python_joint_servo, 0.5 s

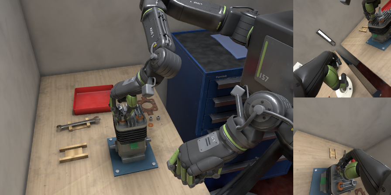R joints 109 32 -113 113 62 -91 118, 501 -163 204, 7 -5 -100, 80 -59 9, 4, tips 15 37 124, 24 56 125, 6 55 124, -10 43 56, -22 42 51. L joints 100 54 -93 128 67 -68 57, 434 136 233, 1 0 -100, -92 39 0, 18, tips 17 -23 106, 17 -70 108, 6 -44 74, -10 -40 66, -21 -39 60. Torso joints 433. Base. Camera 666 440 706, -31 -76 -57, -93 38 0
right.servo_j([1.902, 0.558, -1.969, 1.969, 1.087, -1.594, 2.062])
right.gripper.move(0.004)
right.move_thumb(0.015, 0.037, 0.124)
right.move_index(0.024, 0.056, 0.125)
right.move_middle(0.006, 0.055, 0.124)
right.move_ring(-0.010, 0.043, 0.056)
right.move_little(-0.022, 0.042, 0.051)
left.servo_j([1.745, 0.943, -1.628, 2.232, 1.167, -1.187, 0.991])
left.gripper.move(0.018)
left.move_thumb(0.017, -0.023, 0.106)
left.move_index(0.017, -0.070, 0.108)
left.move_middle(0.006, -0.044, 0.074)
left.move_ring(-0.010, -0.040, 0.066)
left.move_little(-0.021, -0.039, 0.060)
torso.move(0.433)
base.move(0.000, 0.000, 0.000)

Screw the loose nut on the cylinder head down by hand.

right.servo_j([1.873, 0.154, -2.093, 1.364, 1.638, -1.978, 2.705])
right.gripper.move(0.000)
right.move_thumb(0.017, 0.049, 0.120)
right.move_index(0.022, 0.048, 0.123)
right.move_middle(0.006, 0.052, 0.122)
right.move_ring(-0.010, 0.042, 0.056)
right.move_little(-0.021, 0.042, 0.051)
left.servo_j([1.747, 0.941, -1.627, 2.233, 1.168, -1.190, 0.994])
left.move_middle(0.007, -0.044, 0.074)
